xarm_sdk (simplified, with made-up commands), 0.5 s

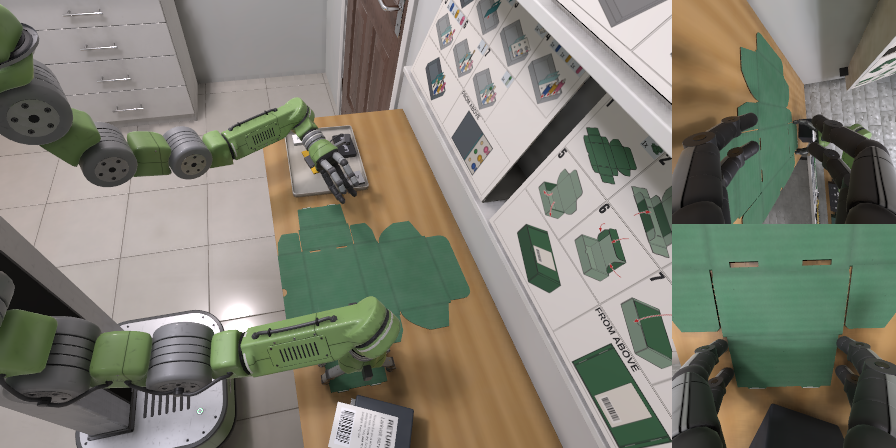R 590 -220 13, 0 5 -100, 100 0 0, 121, tips 18 -70 146, 18 67 146, -18 70 145, -18 -70 146. L 656 188 101, 38 -88 -30, -9 -35 93, 60, tips 18 38 146, 18 -38 147, -18 -38 147, -18 38 147. Base. Camera 468 -447 862, 15 57 -81, 98 -20 4
right.set_servo_cartesian([589.6, -220.2, 12.9, -180.0, -2.9, 90.1])
right.set_gripper_position(818)
right.move_thumb(18.4, -70.4, 146.1)
right.move_index(18.4, 67.0, 146.3)
right.move_middle(-18.4, 69.8, 145.4)
right.move_ring(-18.4, -69.5, 145.5)
left.set_servo_cartesian([656.1, 187.8, 101.3, 107.6, -12.4, 19.7])
left.set_gripper_position(403)
left.move_thumb(18.4, 38.2, 146.1)
left.move_index(18.4, -37.6, 146.6)
left.move_middle(-18.4, -37.6, 146.6)
left.move_ring(-18.4, 37.6, 146.6)
base.move(0.0, 0.0, 0.0)

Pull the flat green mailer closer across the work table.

right.set_servo_cartesian([551.2, -212.9, 11.2, -179.9, -2.9, 90.6])
right.set_gripper_position(655)
right.move_thumb(18.4, -67.2, 148.7)
right.move_index(18.4, 52.1, 148.0)
right.move_middle(-18.4, 53.6, 148.7)
right.move_ring(-18.4, -53.4, 148.8)
left.set_servo_cartesian([656.1, 187.7, 101.3, 107.6, -12.4, 19.7])
left.set_gripper_position(409)
left.move_thumb(18.4, 38.4, 146.2)
left.move_index(18.4, -38.4, 146.6)
left.move_middle(-18.4, -38.4, 146.6)
left.move_ring(-18.4, 38.4, 146.6)
base.move(-0.1, -0.1, 0.0)
